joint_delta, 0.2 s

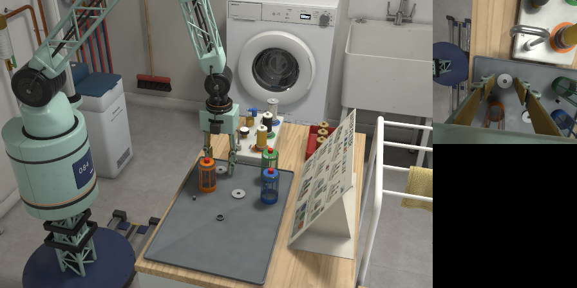R joints -9 39 125 0 15 -81, 640 96 30, 1 0 -100, 100 0 1, 62. Torso joints 148. Base. Camera 1035 -1215 1035, -25 79 -55, 96 29 -2

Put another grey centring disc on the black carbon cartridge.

R500500499500501500474 B500500500
